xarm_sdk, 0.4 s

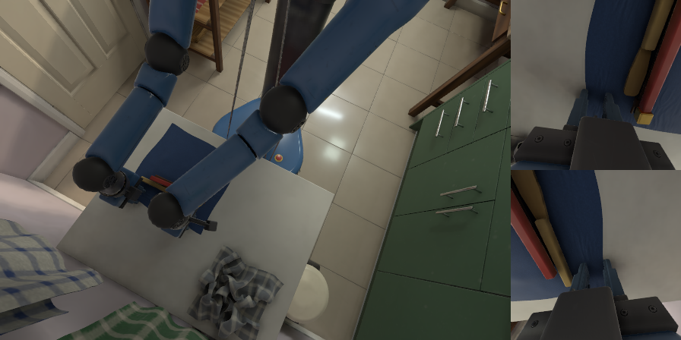R 618 -193 793, 0 0 -100, 100 0 0, 27. L 614 -17 793, 1 0 -100, -100 1 -1, 28. Base. Camera 605 140 1521, -30 -6 -95, -45 89 8
right.set_servo_cartesian([617.9, -192.9, 793.2, 179.9, 0.1, 90.0])
right.set_gripper_position(240)
left.set_servo_cartesian([614.4, -16.7, 793.2, -179.6, 0.0, -90.3])
left.set_gripper_position(250)
base.move(0.0, 0.0, 0.0)

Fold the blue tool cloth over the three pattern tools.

right.set_servo_cartesian([617.1, -193.0, 788.8, 179.9, 0.1, 90.0])
right.set_gripper_position(186)
left.set_servo_cartesian([614.6, -16.6, 788.9, -180.1, 0.0, -90.3])
left.set_gripper_position(183)
base.move(0.0, 0.1, 0.0)
